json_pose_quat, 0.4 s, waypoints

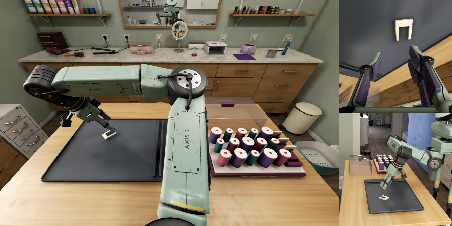R 641 263 95, 35 -25 -90, 72 69 9, 50. Base. Camera 242 1 472, 78 1 -63, 1 -100 0
{"arm": {"position": [0.641, 0.263, 0.095], "rotation": [0.214, 0.390, 0.895, -0.044], "gripper": 0.050}, "base": [0.000, 0.000, 0.000]}

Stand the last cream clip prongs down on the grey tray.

{"arm": {"position": [0.644, 0.292, 0.072], "rotation": [0.220, 0.361, 0.906, -0.031]}}
